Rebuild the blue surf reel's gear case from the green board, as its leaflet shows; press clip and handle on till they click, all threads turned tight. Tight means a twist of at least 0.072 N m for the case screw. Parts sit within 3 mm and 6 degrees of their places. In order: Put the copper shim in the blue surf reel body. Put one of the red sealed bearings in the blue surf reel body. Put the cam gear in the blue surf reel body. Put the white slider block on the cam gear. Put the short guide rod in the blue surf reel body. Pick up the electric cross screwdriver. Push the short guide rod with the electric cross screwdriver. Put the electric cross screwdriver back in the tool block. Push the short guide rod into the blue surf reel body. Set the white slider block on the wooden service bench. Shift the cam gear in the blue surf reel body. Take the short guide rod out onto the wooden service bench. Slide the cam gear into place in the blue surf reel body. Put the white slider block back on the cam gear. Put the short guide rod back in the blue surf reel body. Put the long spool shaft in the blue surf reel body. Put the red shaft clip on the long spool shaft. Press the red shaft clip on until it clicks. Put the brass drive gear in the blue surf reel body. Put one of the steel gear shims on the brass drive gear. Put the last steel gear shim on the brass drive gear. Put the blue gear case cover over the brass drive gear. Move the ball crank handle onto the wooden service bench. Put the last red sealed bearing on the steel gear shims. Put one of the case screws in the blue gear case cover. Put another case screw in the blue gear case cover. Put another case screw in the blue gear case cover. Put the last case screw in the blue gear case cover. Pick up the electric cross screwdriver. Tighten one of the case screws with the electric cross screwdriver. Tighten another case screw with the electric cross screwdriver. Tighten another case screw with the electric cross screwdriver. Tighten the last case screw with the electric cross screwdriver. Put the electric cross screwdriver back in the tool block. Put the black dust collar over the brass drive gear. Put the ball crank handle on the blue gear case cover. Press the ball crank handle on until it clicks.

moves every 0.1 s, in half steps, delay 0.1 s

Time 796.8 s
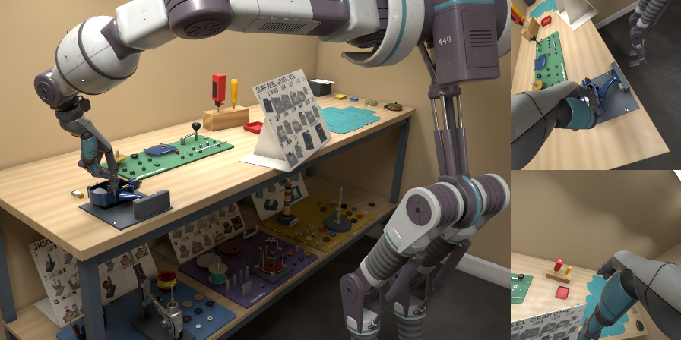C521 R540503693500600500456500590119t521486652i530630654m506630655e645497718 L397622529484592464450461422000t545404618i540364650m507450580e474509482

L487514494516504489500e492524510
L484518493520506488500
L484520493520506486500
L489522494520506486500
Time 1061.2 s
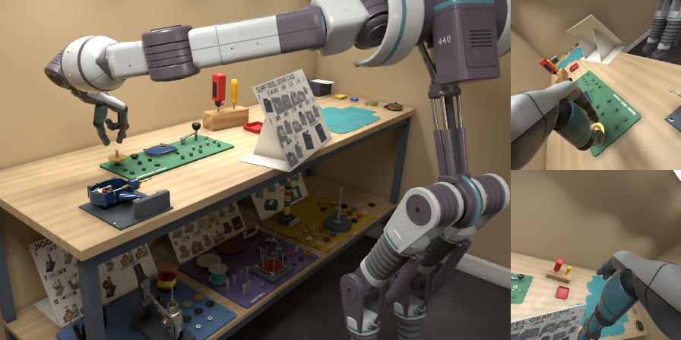C521 R540503693500600500456500590119t521486652i530630654m506630655e644497718 L393618606500600500424500435008t522463653i524424655m508446593e454540525

L492516542500500500500t500499500i500499500m500500501
L495518529t500495499i500504499m500500498
L497514517t500498500i500500501m499500500
L499508506i500499500
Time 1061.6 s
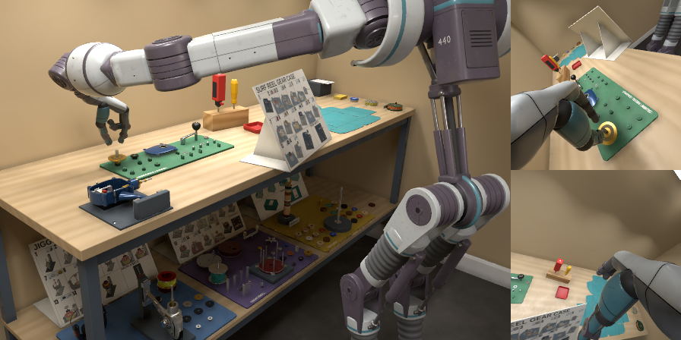C521 R540503693500600500456500590119t521486652i530630654m506630655e644497718 L392622616501600500424501435007t522463653i524425654m509446593e453547535

Lt500496499i500502499m500500499
L500500498t500499500i500499500m500500501
hold
Lm500500501
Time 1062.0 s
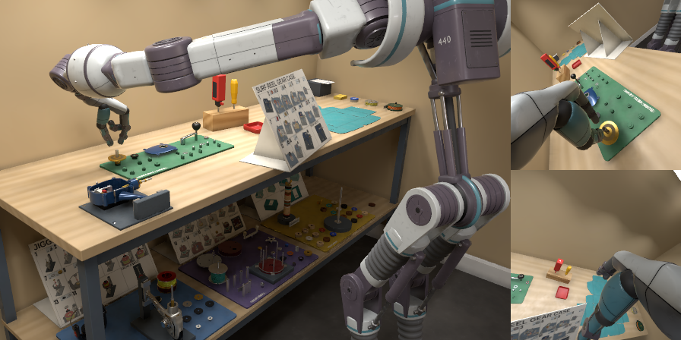C521 R540503693500600500456500590119t521486652i530630654m506630655e644497718 L392622617500600500424500435003t522459652i524426654m508446592e453547536

hold
hold
L501522496500498500500
L502542491
L502544491
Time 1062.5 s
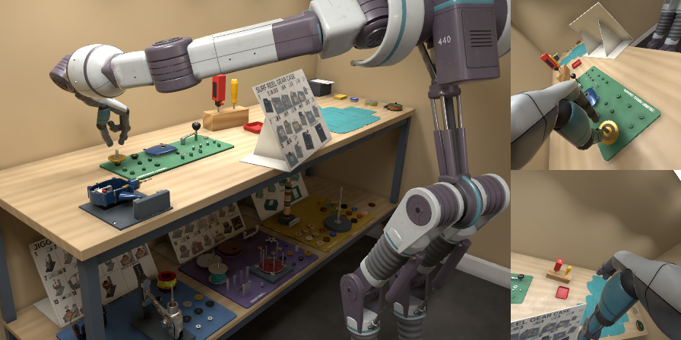C521 R540503693500600500456500590119t521486652i530630654m506630655e644497718 L392626616500600500425500434005t522461653i524424655m508446593e454549536

L502528498
L500516502498500502500
hold
L500502500500500500500
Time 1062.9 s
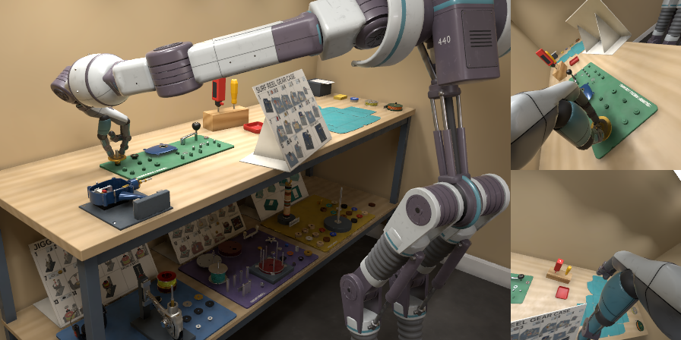C521 R540503693500600500456500590119t521486652i530630654m506630655e644497718 L392631616500600500425500434005t522461653i524424655m508446593e454550537

hold
Lt500497500i500503500
L500500500t500496500i500505500
Lt500496500
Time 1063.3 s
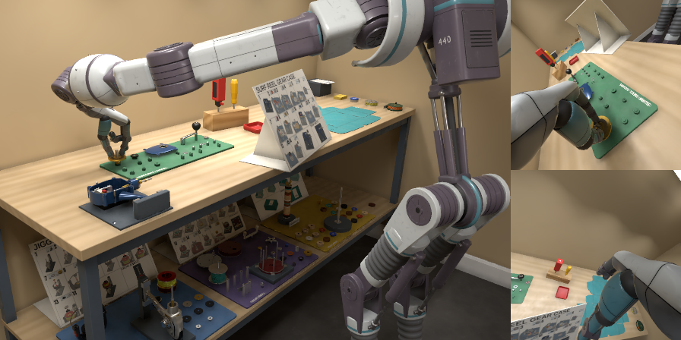C521 R540503693500600500456500590119t521486652i530630654m506630655e644497718 L392631616500600500425500434005t522460653i524424655m508446593e454551537

Lt500496500i501505500
Lt500496500i500501500
Lt500501500i500501500
Lt500498499i501505498m500500499
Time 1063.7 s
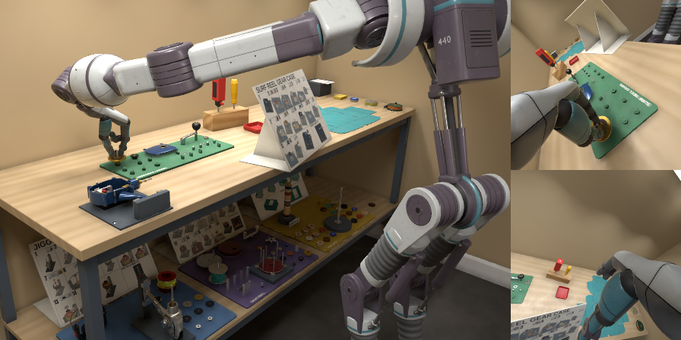C521 R540503693500600500456500590119t521486652i530630654m506630655e644497718 L392631616500600500425500434000t522456653i524428655m508446593e454550537

Lt500495498i501509497m500500496
Lt501491498i502510497
Lt501491497m500500496
L500496500m500500496
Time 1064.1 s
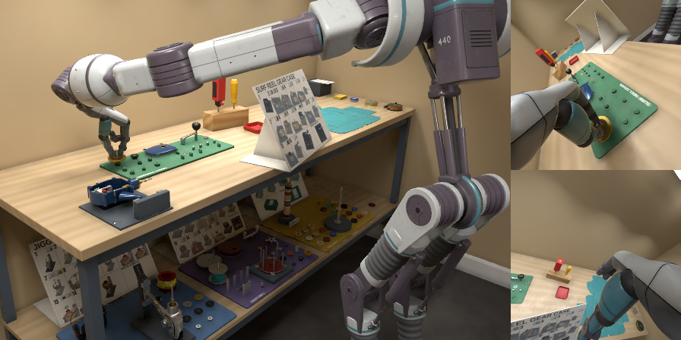C521 R540503693500600500456500590119t521486652i530630654m506630655e644497718 L392631616500600500425500434000t522456653i524430655m509446590e454550537

L500492500m500500496
L500484500t501492498m500500496
L500476500m500500496
L500468500
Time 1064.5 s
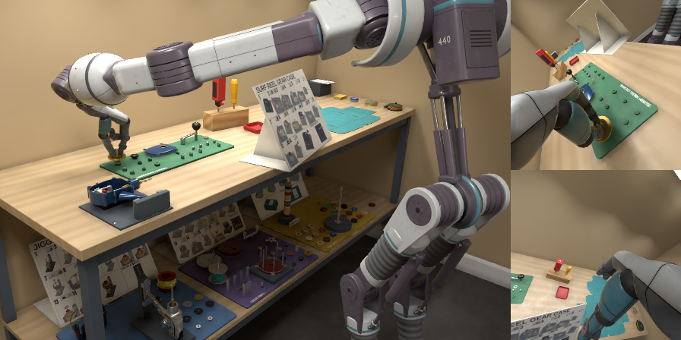C521 R540503693500600500456500590119t521486652i530630654m506630655e644497718 L392630616500600500425500434000t522455652i525430655m509446585e454550536

L500464500m500500496
L500468500
L500482500
L500494500m500499498
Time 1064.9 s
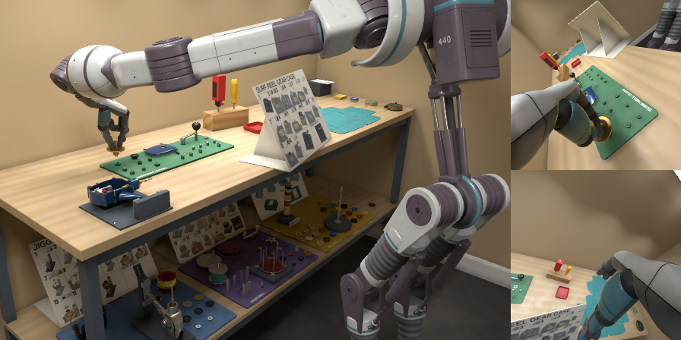C521 R540503693500600500456500590119t521486652i530630654m506630655e644497718 L392623616500600500425499434000t522455653i525430655m509445581e453547534

hold
hold
L502492498
L502484491
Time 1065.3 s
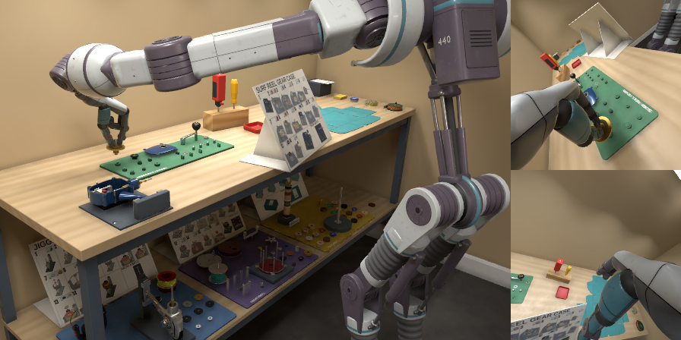C521 R540503693500600500456500590119t521486652i530630654m506630655e644497718 L392622616500600500425500434000t522455653i525430655m509444579e453546534

L504478481
L509478472
L511478459
L513480449
